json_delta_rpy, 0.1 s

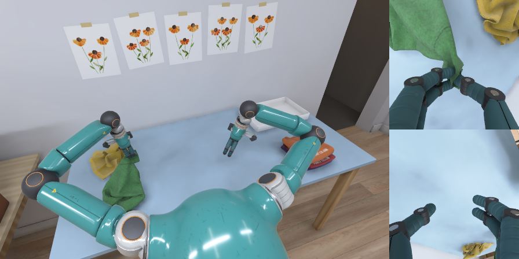R 403 -221 176, 17 23 -96, -74 67 3, 59, tips 0 -39 146, 12 38 146, -12 37 147. L 533 227 187, 21 -13 -97, 97 10 20, 0, tips 0 6 143, 12 -6 144, -12 -6 145. Base. Camera -246 116 843, 77 -20 -60, -30 -95 -6

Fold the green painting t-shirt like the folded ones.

{"right": {"position": {"x": -2.0, "y": 0.4, "z": 0.4}, "rotation": {"roll": 0.6, "pitch": -1.0, "yaw": 0.5}}, "left": {"position": {"x": -0.9, "y": -4.1, "z": 13.8}, "rotation": {"roll": -0.4, "pitch": -1.6, "yaw": -0.5}}}
